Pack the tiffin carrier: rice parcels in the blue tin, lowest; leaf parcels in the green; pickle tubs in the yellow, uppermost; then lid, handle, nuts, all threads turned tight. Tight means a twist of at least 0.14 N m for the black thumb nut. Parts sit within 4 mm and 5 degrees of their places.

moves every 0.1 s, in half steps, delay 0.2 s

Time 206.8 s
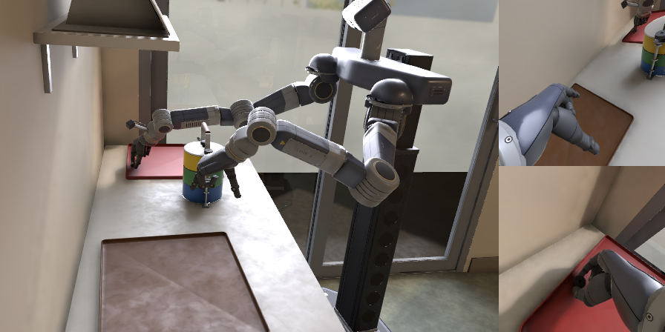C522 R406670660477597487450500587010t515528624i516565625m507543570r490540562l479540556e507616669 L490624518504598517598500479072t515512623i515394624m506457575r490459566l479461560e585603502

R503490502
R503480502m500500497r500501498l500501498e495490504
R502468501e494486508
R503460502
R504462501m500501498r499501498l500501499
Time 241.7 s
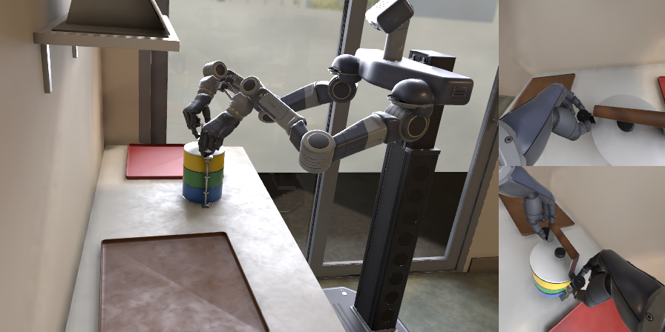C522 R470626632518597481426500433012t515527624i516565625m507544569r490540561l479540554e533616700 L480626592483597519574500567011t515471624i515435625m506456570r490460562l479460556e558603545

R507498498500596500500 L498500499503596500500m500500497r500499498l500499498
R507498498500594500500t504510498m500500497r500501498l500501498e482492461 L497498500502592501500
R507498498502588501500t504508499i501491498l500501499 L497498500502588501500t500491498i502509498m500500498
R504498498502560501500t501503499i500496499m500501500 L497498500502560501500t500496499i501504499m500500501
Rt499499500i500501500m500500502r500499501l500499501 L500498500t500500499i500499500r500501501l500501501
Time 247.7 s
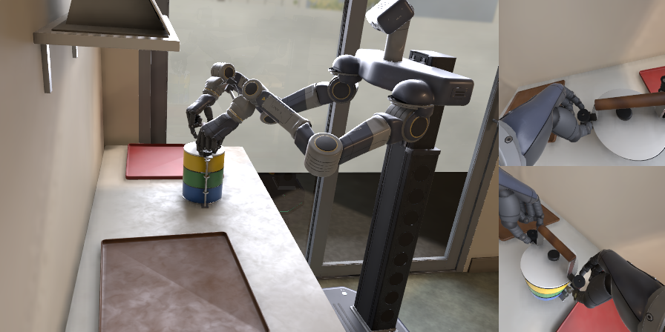C522 R470626632517597481422501437017t514524624i515569625m507544570r490540562l478540555e533616701 L480626591484597520578500563017t516475624i515430625m506456568r491459560l479460554e559602542

Rm500500502 Lm500500502r500500502l500500502
R504498498r500501501 L506498499500500500500r500500502
Rr500501501 Lm500500502r500500502l500500502
Rr500501501l501499501 Lm500500502r500500502
Rr500500501 Lr500500502l500500502
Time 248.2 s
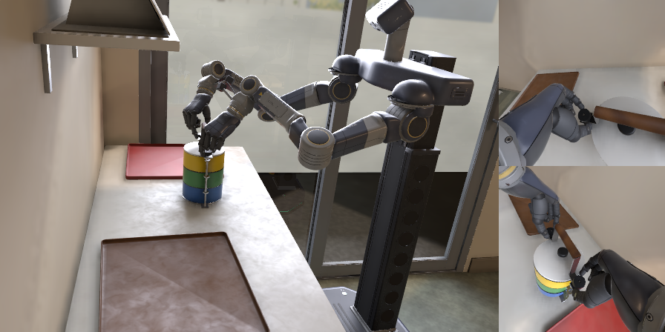C522 R471625632520597483436499423017t515524624i515570625m506543574r490540565l478540558e532614699 L480625591480597516564500577017t516476624i515430625m506457572r490460563l478460556e557601547

Lr500500502
R504498498500502500500t501501500 L501498498500502500500t499499500i500501500l501501501
R506498499502504501500t501506499i501495499m500500499r500500499l500500499 L500500497500504500500t500495499i501505499m500500499r500500499l501501500
R506500499502506501500t500504500i500495500m500500501r500501500l500500501 L498500496500506500500t500495500i500505500m500500501r500500501l501501501
R506500499i500492501m500500501r500500501l500500501 Lt500498501r500500501
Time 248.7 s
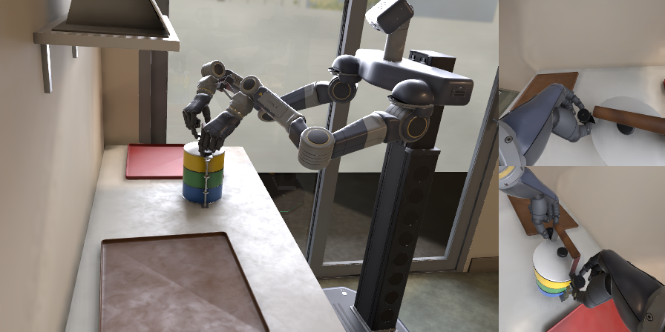C522 R471626632520597483435500424017t515525624i515570625m506543574r490540566l479539559e532614699 L480625591481597516565500576016t515475624i515430625m506457574r490460566l478461559e557601547

Rt500501500i499501500r500500501 Lt500502500i500498500
R503500500t501505499i500497498m500500498r500500498l500500498 Lt500497499i500502499m500500498r500500498l500500499
Rt501508498i501494497m500500497r500500497l501500497 Lt500497499m500500497r500500497l500500497
Rt501505499i501495499m500500497r500500497 Lt500495499i500504499m500500497r500500497
Rt501506499i501494499m500500497r500500497l501500497 Lt500497500i500502500m500500497r500500497l501500497
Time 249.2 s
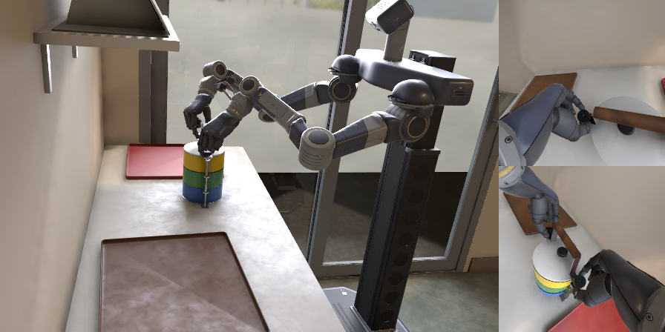C522 R471626632519597483434500425012t515528624i515567625m506543573r490540565l479539559e532615700 L479626591481597517566500575013t516474624i516434625m507457573r490460565l479461559e557601547

Rm500500497r500500497 Lt500496500i500502500m500500497r500500497l501499498
R503498500500520500500t501506499m500500497r500500497l500500498 L501500498500520500500i500503500m500500497l500499498
R504500501501562498500t501507499i500493499m500500497r500500497l500500498 L500500497500562500500t500495499i501504499m500500497r500499498e529512449
R506500502500592500500m500500497l500500498 L501500496500592500500t500494499i501505499m500499498r500499498l500499498
R507498501500598500500t501508498i501491498m500500497r500501497l500501498 L499498494502598501500t499493498i501506499m500499498r500499498e538506441
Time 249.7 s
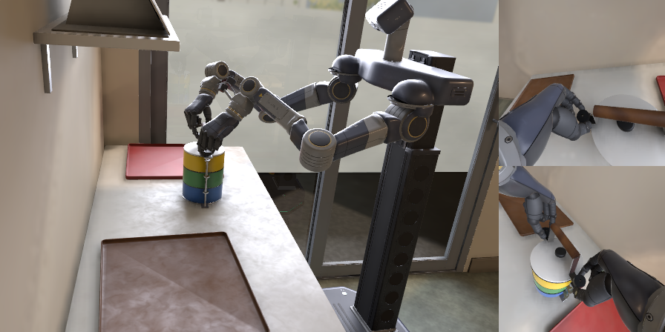C522 R471626632517597481425500434012t515528624i516567625m506544569r490540561l479539555e533616700 L479626592484597519575500566012t516473624i515435625m507457568r490460561l479460555e558601545

R507500501500596500500t500509498i501490497m500500497l500501498 L498498496503596500500t498492498i501507499m500499498r500499498l500499498
R506500499500592500500i501489497 L496498495502592501500t498491498i501508498m500500497r500499498l500499498
R506498499500590500500m500501498r499501499l500501499e477488454 L497498498502590501500t498490497i501509497m500499497r500499498
R506498499502582501500t500506498i501493498 L497498498502582501500t498492498i500506498m500500499
R503498500502550501500t500502500i500498500m500500501r501500500 L497498498502550501500t499498500i500501500m500500501r500500501l500500501
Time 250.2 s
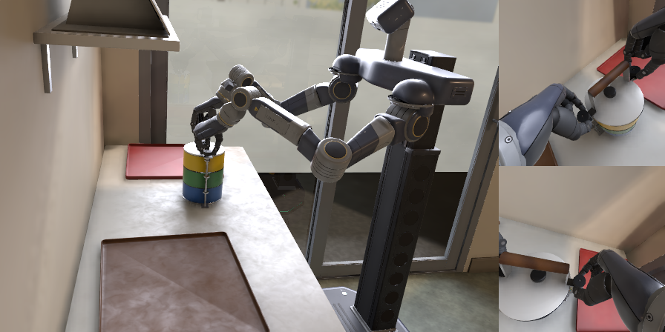C522 R471626632496597474402500517011t515529624i515567625m506544564r491541557l479540552e535621698 L479626591505597525599499483011t517473624i516436625m507456564r490458558l478459552e565603534

R503498500500508500500t500499500i500501500r501499501l500499501 L500498497502510501500t500501500i500498501m500500502
R500498503500460500500i500502500 L506498499500462500500t500502500i501497501e512522494
R498500503501426498500 L507500501499426502500i500498500m500500501e515552507
R499500502500410500500 L506498502499410502500e506550522
R497498500498402499500i500499500 L506498502500402500500
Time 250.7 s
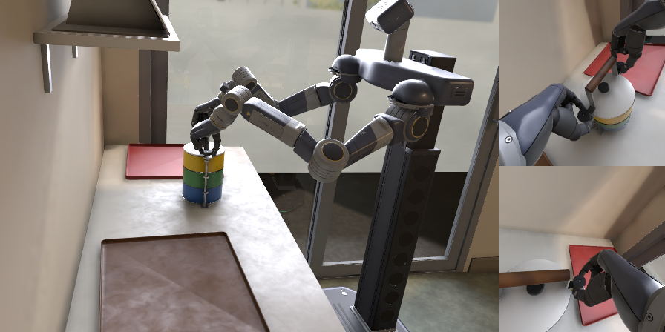C522 R471626632493597476404500527014t515527624i515568625m506544565r491540558l478540552e533619694 L479626591508597525596499473015t517475624i516433626m507455565r490458558l478459553e564604536

R496496499498396499500 L506498502500398500500
R497496498497394500500 L506498502498396499500i500501500
R498496496496402502500t500504500i500501500m500500510r499500508l501499507 L508498503497402500500t497495500i499503500m499501509r500502508l501502507e458472564
R500494497496438502500 L505498504497438500500i499504500e471470541
Rt499500500m500500507 L504498501t498495500i499500500
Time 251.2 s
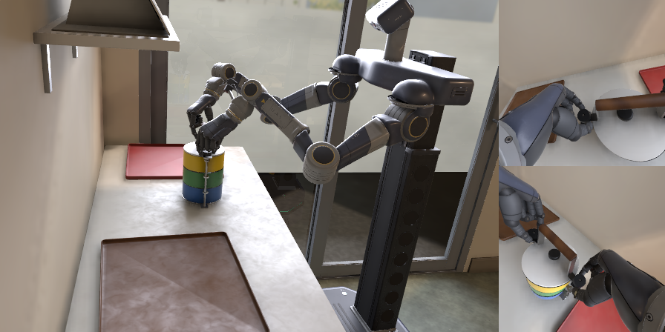C522 R471626632517597481421502438013t515528624i515568625m506544565r491540558l478540553e534617702 L479626591484597521579499562016t517475624i516433625m507456566r490458559l478459553e561610545

Rt499504498i500495499m500500501r500500501l500500501 Lt500499500i500502500
R502496497499500502500t500508497i501491498m500500497r500500497l500500498 L504498498500500500500t501495498i501507498m500500499r500500499l500500499
Rt501509498i501491498 Lt501491497i502512497m500500497r500500497l500500497
R501498498500508500500t500507499i500494499m500500497r500500497l501500497 L503500500500508500500t501489497i502514496
R504498501500544500500m500500497r500500497 L501500498500546500500t500493498i501509498m500500497r500500497l501500497
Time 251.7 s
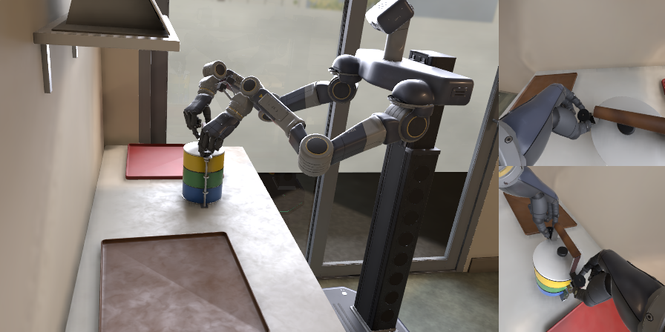C522 R471626632519597483434500425011t515529624i516567625m507543572r490540564l479539558e532615700 L479626591481597517566500575011t516471624i515433626m506457573r490460566l479461559e557607550

R506500502500584500500t500508498m500500497l501501498 L500498497501584498500t500496499i501506499m500500497r500500497
R508500499500598500500t501509498i501494499m500500497r500500497l500500498 L500498497501598498500t500495499m500500497l500500498e534514446
R508498499500598500500t502510497i501492498m500500497l500500498 L498500499502600501500t500494499i501508498m500500497r500499497l500500498
R506500499500598500500m500500497r500501497l500500498 L498500499502598501500t500493499i501509498m500500497
R506500499502596501500t503511497i501490497m500500497l500501498 L497498500502594501500t500491498i501510498m500500497r499499498l500499498e498484493
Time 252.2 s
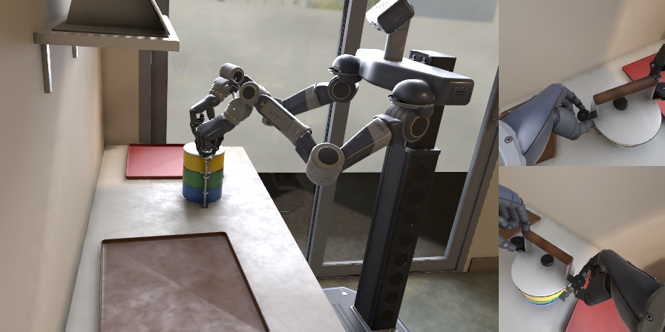C522 R471626632506597475403500476010t514530624i515566625m507544568r490540560l479539554e536620702 L479626591495597524597499524011t515471624i515433626m506456568r491460561l479460555e563609540

R505498496503590500500t503509498i501493498 L497498500502588501500t500492498i501508498
R504498498501558498500t501504500i500497500m500500501r500500501l500500501 L499498502502558501500t500497499i500503499m500500501r500501500l501500500
R503498500500518500500t500499500i500501500r500499501 L502498501502520501500t500501500i500499500r501500501l500501501
R499500502501468498500t500499500i500502500r500499501 L504500501500468500500t500501500i500497500e506526505
R499500502501424498500 L506500499500424500500t499501500i500497500e515550509
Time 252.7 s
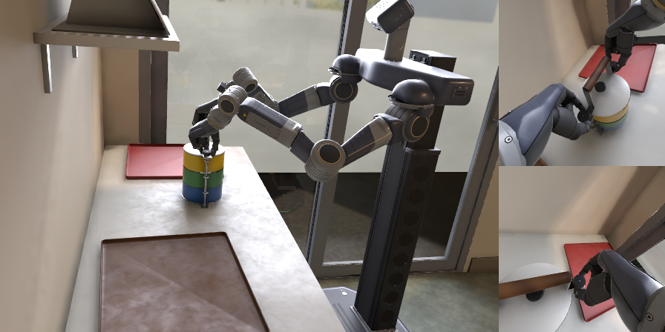C522 R472626632488596476410500545011t513529624i515566625m507544565r490541558l479540552e532619691 L479626591512597523590499456012t516472625i515435625m506456565r490459559l479460553e562606539

R498500503500404500500 L507498501499404502500t500501500
R498498503500400500500 L507498501497398500500
R497498500500398500500 L506500502498398499500m500500502r500500502l501500502
R497498498500394500500i500499500 L506500502500396500500t500501500r499500502
R497498498497400500500t502504500i500498500m499500508r500500507l500499506 L506498502499400502500t499495500i500504500m500500507r499501506l500500505e461474561
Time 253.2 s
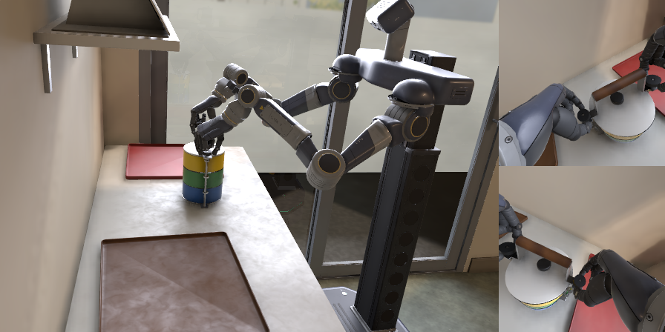C522 R471626632508597476404501473013t513528624i515568625m507544566r490540559l479540554e536620701 L480626591494597525596499527015t515474625i515431625m506456567r491459560l478461554e564614542

R500496497496438502500t502500500i500497500 L504496501498436503500i500505500
Rt502504500i501498500 L503496500497476500500t500495500i500505500
Rt500508498i501494499m500501499r499501499l501501499 Li500503499
R504498498500500500500t500507498i501496499m500500497r500500497 Lt501493498i501507498m500500499r500499499l500500499
Rt500506499i500496499r500500497l501500497 Lt502489497i502511497m500500497r500500497l501500497
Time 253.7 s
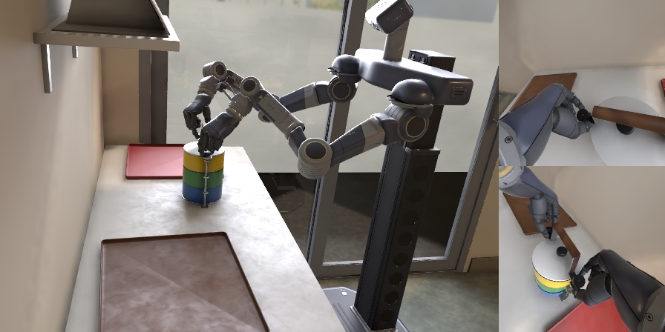C522 R471626632519597483434500425012t515528625i516568625m506543573r490540565l478539559e532615700 L479626591481597517566500575012t515472625i515433626m506457574r490460566l478461559e558610552

R504498498500506500500i500496499m500500497r500500497l500500498 L504498498500508500500t501488496i501512497
R504498501501544498500m500500497l500500498 L501498496500544500500t501488497i501512497m500500497r500500497l501499497e518506461
R506498502501584498500i500495499m500500497r500501498l500501498 L499498494502584501500m500500497r500500497
R507498501502602501500t501507498m500501498r500501498l500501498 L499498494502600501500m500500497r500500497l500500498
R506498499502602501500t501507498i501493498m500501498r500501498l500501498 L498498496502602501500m500500497r500500497l500500498
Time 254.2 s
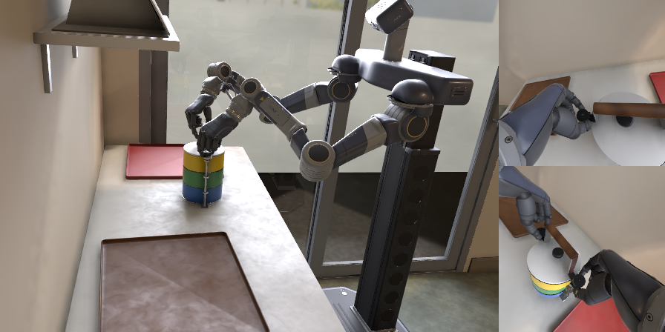C522 R471626632516597479418501442011t514529624i516567625m506544568r490540561l479540555e534617701 L479626591486597520581499558010t516471625i515434625m506456570r490460562l479460556e559611549

R506500499499600502500t501508498i501491498m500501497r500501498l500501498e489498471 L497498498502602501500e511492476
R506498499499598502500t502510498i501490498r500501498l500501498 L497498500502600501500t499488496m500500497r500499497l500499498
R506498499500588500500t501507498i500493498 L497498500502588501500t499491498i501508498m500500498r500500499e482466507
R504498498501554498500t500502500i500498500m500500501r500500501l500500501 L499496502502554501500t499497500i500502500m500500501l500500501
R502498501503510500500t500500499i500501500m500500502 L500496500502510501500t500501500i500498500r500500502
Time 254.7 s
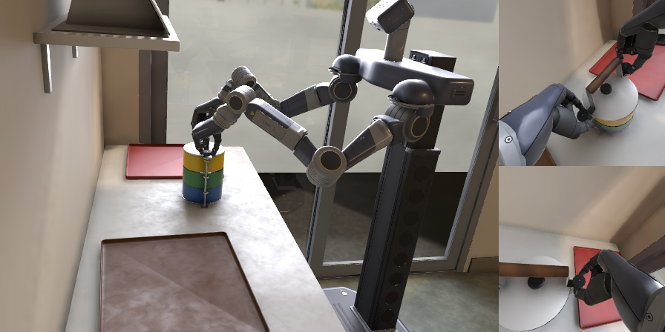C522 R472626632491596475405500532011t514529624i515567625m506545564r490542558l478541552e534620696 L479626591509597524595499468011t516471625i515435625m506456566r490460558l479459553e564611540

R500498503501456498500t501499500i501502500r500499501 L503498502500456500500t500501500i500497500e510540513
R499500502501416498500t501498500i501503500l500499500 L507500501500416500500t500502499i500496500r500500501e514558518
R498500503500398500500i500502500 L509498502500398500500t500502500
R496498502498394499500t500497500i500499500m500500501r500500501l500499501 L506498502499394502500t500503500i500498500
R496498499498394499500t501497500i500499500m500499504r500500502l501499502 L505500504499394502500t499502500i500500499m500500502r500500502l500500502
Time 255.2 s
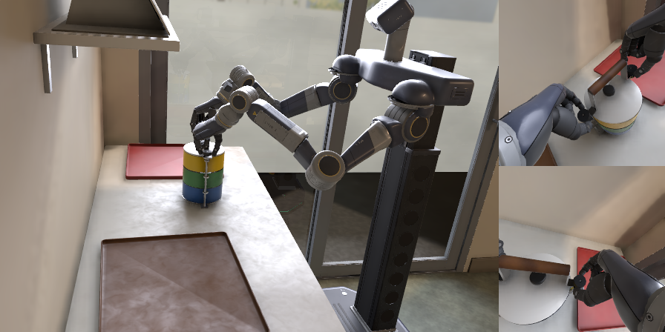C522 R472626632499597475400500505015t514527624i516569625m506545566r490541559l478541553e534620697 L480626591502597526600499495015t516474625i515431625m506456567r490460560l478460554e564614542

R497498498497394500500t501498500i499500500m500499505l501498503 L506500502498392499500i500501500m500500505r500499503
R498496496496412502500m500499505r500500502l501499503e479464488 L506498502497412500500m500500505r500500504e465468551
R501494496496454502500r500500502 L504496501499454502500m500501503r500499503l500500502
Rm500500502l500500502 Lm500500502r500500502
Rm500500502r500500502l500500502 Lr500500502l500500502
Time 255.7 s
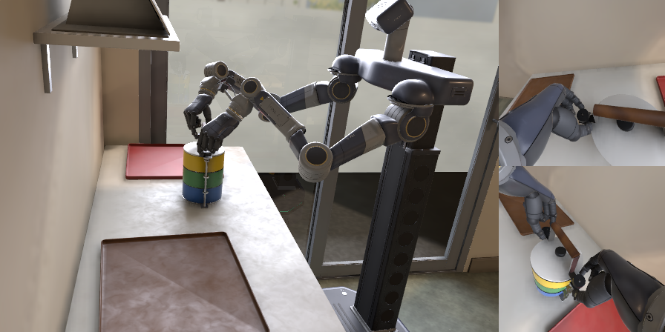C522 R471626632519597483433500426017t514524624i515570625m506543572r491541562l479539557e533615701 L479626591481597517568500574018t516477625i515430625m507457572r490460563l478460556e559613553

Lm500499502
Rr499500502l500500501 Ll501501502
Rr499500502l500500501
Rr500500502
R503498500 L503498500
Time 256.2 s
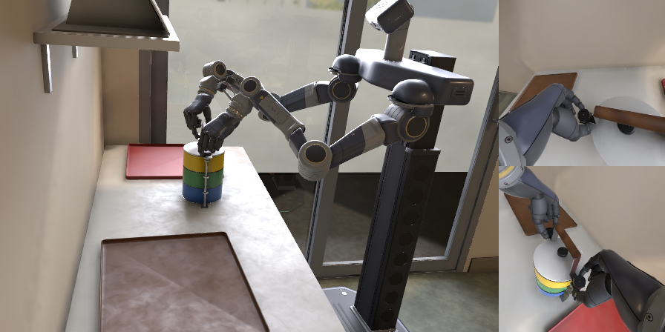C522 R471626632519597483434500425017t514524624i515570625m506543574r490541564l479539559e532614700 L480626591481597517566500575018t516476625i515430626m507456574r490460566l479460559e558612554

Lt499499500
R503500500500502500500 L501500498500502500500
R504500498500504500500t501505500i500496500 Lt500494500i500506500
L501500498500502500500t500494500
Rt500505500i500496500 Lt500494500i500506500
Rt500499500i500495500 Lt500498499i500503499
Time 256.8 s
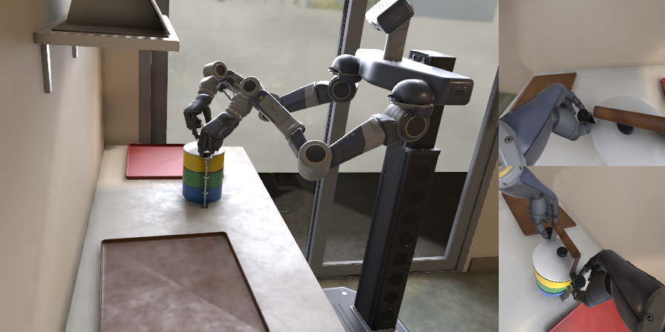C522 R471626632519597482433500426014t515526624i515568625m506543574r490541566l478539560e532615701 L479626591481597517567500575013t515473625i515433626m507456574r490460566l479461559e558612554

Rt500503499i500496499 Lt500494498i501507498m500500499r500500499l500500499
Rt501508498i501493498m500501498r500500498l501501498 Lt501490497i502511497m500500497r500500497l500500497
Rt501513497i502490497m500500497r500500497 Lt501488497i502513497
Rt501512497m500500497l501500497 Lm500500497r500500497l501500497
R504498501502520501500i502490497m500500497r500500497l500500497e505514496 L501498498500520500500m500500497r500500497
R506498502503562500500m500500497r500500497 L500498497500562500500m500500497l501499498
R506498502500592500500i501489497m500500497r500500497l500500498 L500498497500594500500m500500497r499500497l500500498e533516442
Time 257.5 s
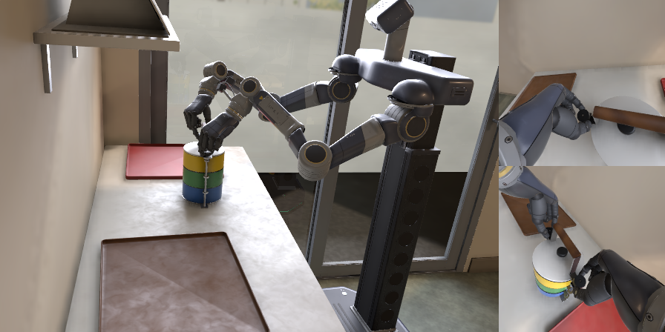C522 R471626632519597482433500426011t515529624i515566625m506543571r490541563l479539557e533615701 L479626591481597517567500574010t515471624i515435626m507456571r491460563l479461556e558612554

R507498501499602502500m500500497r500500497l501501498 L500498497502602501500
R507498501500602500500 L497500498503602500500m500500497r500499497l500500498
R506498499500600500500t503510498m500500497r500501497l500501498 L496500499503600500500
R506498499500598500500 L497498500502598501500m500500497r500499498l500499498e485464496
R506498499500576500500t501505499i500494499m500500499r500500499 L499498502502576501500t500494499i501505499m500500499r499500500l500500499
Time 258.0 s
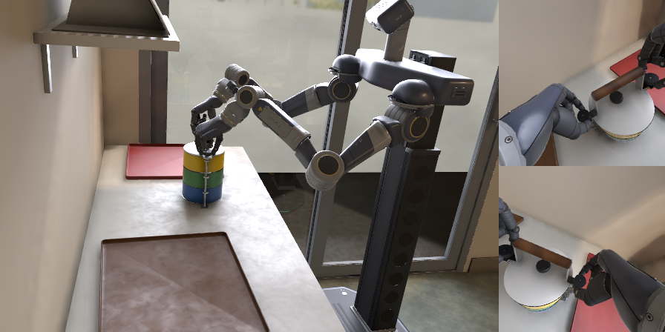C522 R472626632501597474400500496010t514530624i516566625m506544566r490541559l479540554e535621699 L479626591500597525600499504011t516472625i515435626m507456567r490460559l479460553e564615543

R503498500502538501500t499500500i500501500m500500502r500499501l501500501 L500498500502536501500t500499500i500499500m500500502r500501501l500500501
R502498501503486500500t499499500i500502500 L503498500500486500500t499501500i500498500m500500502e502514507
R499498504501436498500t500499500r500500501 L506500499500438500500t499502500i500497500e513550515
R498500503500406497500 L507500501500406500500t499503500i500496500
R498498503498396499500e516500551 L508498503500396500500
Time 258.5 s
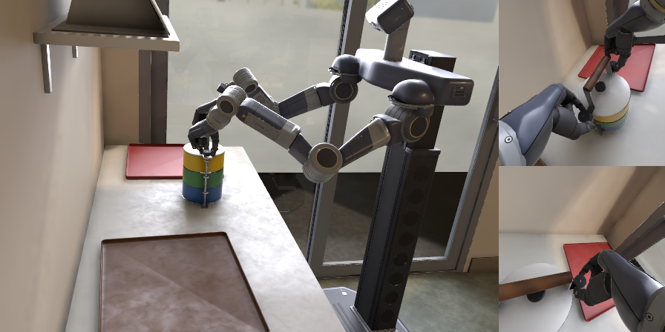C522 R472626632489597477409499542012t514528624i515568625m506543566r491541558l479541553e532620691 L479626591511597523591499458013t517474625i515434626m507456567r490460558l478460553e562610543

R497498500499394502500 L506498502497394500500t500501500m500500502r500500502l500500502
R497498498499394502500 L506500502498394499500m499501505r500500504
R496498495497396500500t501503500i500498500m500500508r499499507l500498506 L506498502500396500500t499494499i500504499m499500507r500500507l500501506
R498496496497428500500 L504498501499428502500t499492499i500507499e471474544
R501496498497472500500t502507499i501494499m500500504r500500504l500499503 L504498501497470500500i500506500
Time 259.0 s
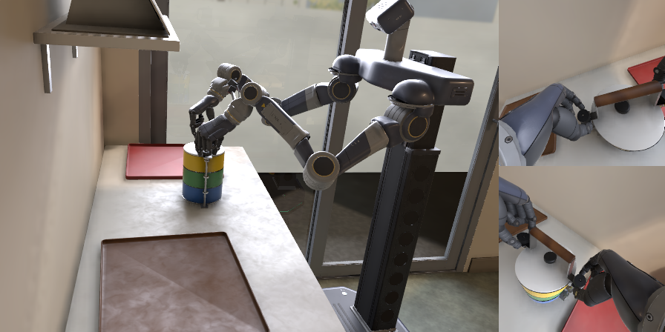C522 R471626632513597479413501451014t514528624i515569625m506544566r491541559l479541553e535619701 L479626591488597523587499549017t516476625i515430626m507456569r490460561l478460555e562617550

R504496498t501510497i501491498m500500497r500501498l500501498 Lt500499500i500501500m500500501
Rt501508498i501494498r500500497l501500497 Lt501494499i501504499m500500499r500500499l501500499
Rt501508498i501492498m500500497r500500497l501500497 Lt501490497i501508497m500500497r500500497l501500497
R504496498499502502500m500500497r500500497l500500498 L504498498500504500500t501489497i501509497
R504498498500536500500t501509498m500500497l500500498 L502500497500536500500t501488497i501510497m500500497r500500497l501500497
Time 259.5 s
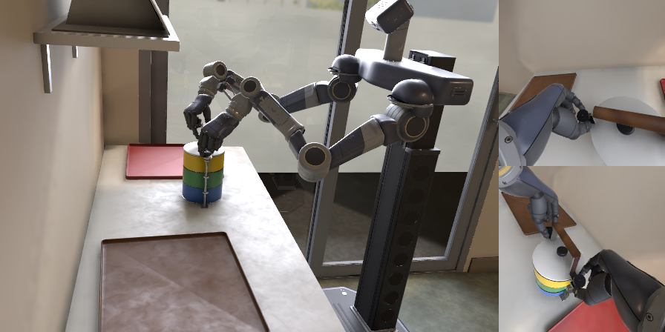C522 R471626632519597483433500426010t515530624i516566625m507543570r490540563l479539556e532615700 L479626591481597517567500574012t515472625i516434626m506456574r490460566l479461559e558614556

R507498501501578498500m500500497r500500497l500500498 L501500496500578500500m500500497r500500497
R507498501502600501500t501510497i500492498m500500497l500501498 L499498494500600500500t500488497i501511498m500500497l500500498
R507498498502606501500t502510497i501490497m500500497r500501498e502510491 L496498495501606498500m500500497r500500497l500500498
R506498499500606500500t503511497i501489497m500501498r500501498l500501499 L495498496503606500500i501511497m500500497l500500498
R506498499500602500500m500501498l500501499 L495498496502604501500m500500497r500499497l500499498
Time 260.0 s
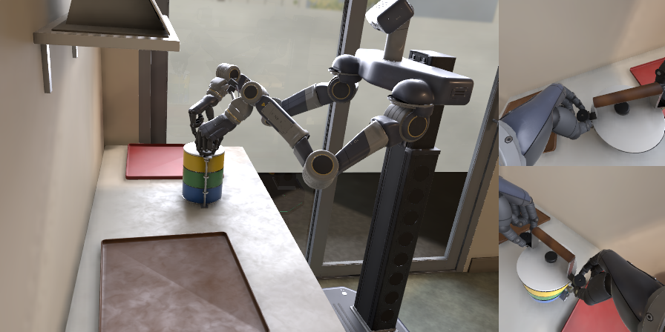C522 R471626632509597476406500466010t514530624i516567625m507543566r490540559l479540553e536620701 L479626591492597524594500534010t517471624i515435625m506456569r491460561l479461555e563617548

R506496499502592501500t502508498i501493498m500501499 L497498498503592502500t499491498i501507498r500500499e482458497
R504496498502556501500t500502500i500498500m500499500r500500501 L498498499503556502500t499497499i500502500m500500501r500500501l500500501
R501496498502512501500t499500500i500501500m500499501l500499501 L501498498502510501500t499500500i500498501m500500502
R498498503501458498500t500499500i500503500 L503498500500456500500t499501500i500497500e512530504
R498500503501416498500 L506500499500416500500t499503500i500497500
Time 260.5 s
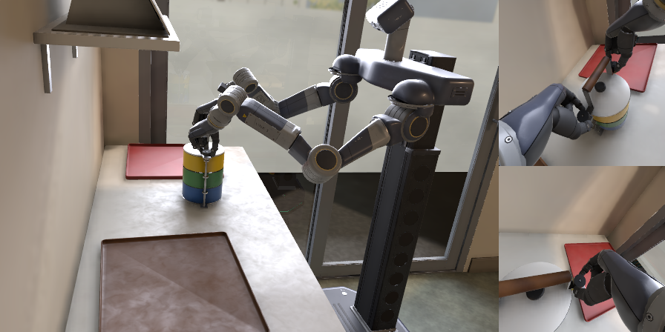C522 R472626632488596477411500546011t514529624i515566625m507544563r490541557l478541552e532619691 L479626591512597523589499454011t517472625i515435625m506456565r491460559l479460553e561610544

R498500503501398498500i500501500e520504556 L507498501499400502500
R498498503500394500500t500501499i500498500 L508498503499394502500i500499500
R496498502499392502500i500498500 L506500505500394500500m500500502r500500502l500500502
R496498499497392500500 L505500504498394499500r499499503l500500503
R497496498497414500500t501503500i500497500m499500510r500499508l501499507 L506496502497414500500t499493500i500503500m500500507r499500506l500501505e466470550
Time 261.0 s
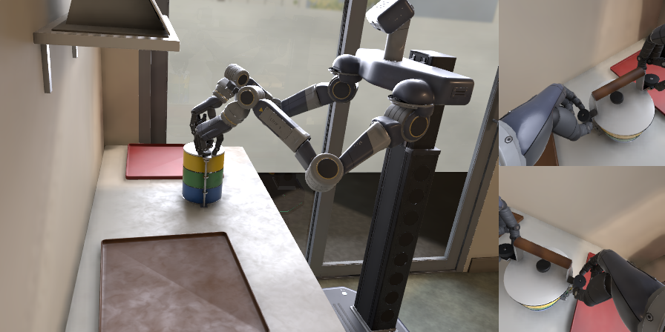C522 R472626632507597476403501477013t514527624i515569625m507543564r490541558l478540553e536620702 L479626591494597525597500524017t516476625i515432626m506456567r491460560l479460554e564618546

R500496497497456500500t501498500 L504496501499456502500i500501500
Ri500501500m500501508 L504498498500488500500t499494500r500500503
Rt500504499i500497499m500501502l500500501 Lt500498499i500504499m500500501
Rt501509498i501492498m500500498r500501498l500501498 Lt500494498i501509498m500500498r500499498l501499499
Rt501511498i501489498m500500497r500500497l501500497 Lt500489496i501513497m500500497r500500497l501500497
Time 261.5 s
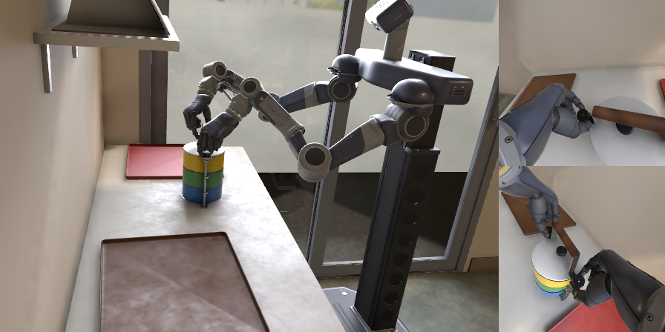C522 R471626632520597483433500426014t515526624i515567625m506543573r491540566l479539559e532615700 L479626591481597518567500574012t515471625i515431626m506456574r490460566l478461559e559614555

R503498500500520500500t501508498i501492498m500500497l501500497 L503498500500520500500m500500497r500500497l501500497
R507498501502562501500t501508498i501492498m500500497r500500497l501500498 L501498498500562500500t501489497m500500497r500500497l501500497
R509498502502594501500t501509498m500500497l500500498 L500500497501594498500i502512497m500500497r500500497e530514442
R508498499500604500500t502509498i501492498m500500497r500500497l500500498 L500498497500604500500m500500497r500500497l500500498
R507500498500604500500t502509498i501491498m500500497r499500497l500500498e492502478 L497498498502606501500m500500497r500500497l500500498
